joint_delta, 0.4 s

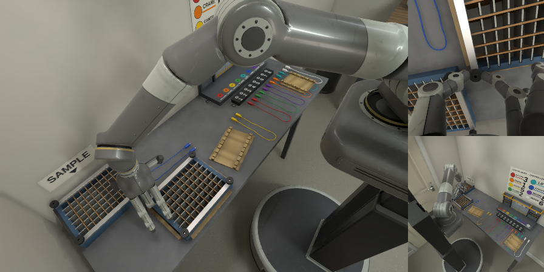R joints -39 66 7 68 -23 54 -128, 558 465 868, 0 0 -100, -95 31 0, 22, tips 0 -24 175, 30 112 167, 0 21 177, -30 112 167. Torso joints 883. Base. Camera 165 565 1556, 43 -47 -77, -79 -61 -7

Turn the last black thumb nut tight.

R446500406495619500905485t500514495i500487508m500478492r500493505 T501 B500500500
